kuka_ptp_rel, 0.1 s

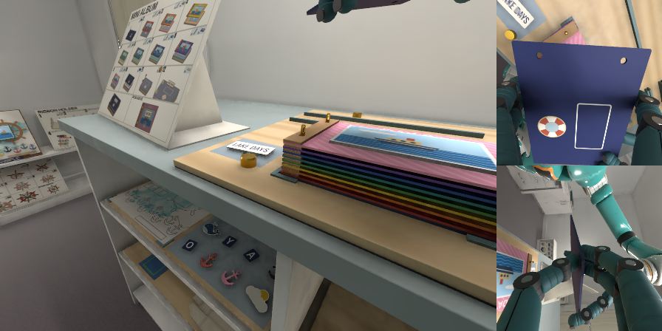R joints 107 100 -95 117 13 68 64, 369 -154 981, -28 96 0, 1 1 100, 0, tips 0 -7 144, 12 7 146, -12 6 146. L joints 149 44 -92 100 -58 72 24, 430 -61 961, 0 -17 -99, 52 -84 15, 126, tips 0 74 146, 12 -73 146, -12 -74 146. Torso joints 344. Base. Head 13 25. Camera 180 21 898, 88 21 -42, 23 -97 0

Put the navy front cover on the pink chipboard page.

L: GRIP(121.9)
L: SET_thumb({thumb_x 0.0, thumb_y -1.6, thumb_z 0.6})
L: SET_index({index_x 0.0, index_y 1.5, index_z 0.2})
